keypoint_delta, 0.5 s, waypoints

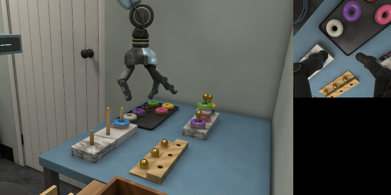R -12 241 854, 3 100 1, 95 -3 31, 64, tips 0 -45 176, 30 124 157, 0 42 178, -30 125 157. Camera 367, 1 28 96, 100 -5 0

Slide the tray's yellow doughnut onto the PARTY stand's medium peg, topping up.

R606541661496501498505500501t500500500i500500500r500500500
